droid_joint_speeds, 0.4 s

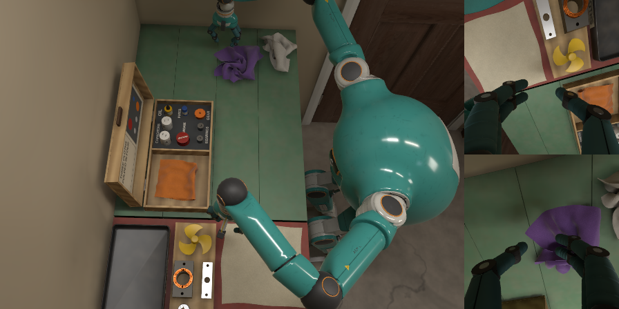R joints 98 103 -64 86 102 -92 -160, 496 -517 851, -2 -1 -100, -98 19 2, 44, tips 0 -31 146, 12 30 147, -12 30 147. L joints 138 77 -85 103 -69 95 32, 509 216 934, 1 0 -100, 92 -39 0, 43, tips 0 31 146, 12 -29 147, -12 -30 147. Torso joints 313. Base. Camera 559 579 2126, -5 -43 -90, -100 4 4

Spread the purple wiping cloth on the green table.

[-0.09, -0.02, -0.03, 0.01, -0.01, 0.13, -0.02, 0.66, 0.000, 0.000, 0.000, 0.000, 0.000, 0.000, 0.000, 0.000, 0.000, 0.00, 0.00, 0.00, 0.00, 0.00, 0.00, 0.00, 0.65, 0.000, 0.000, 0.000, 0.000, 0.000, 0.000, 0.000, 0.000, 0.000, 0.000, 0.000, 0.000, 0.000]
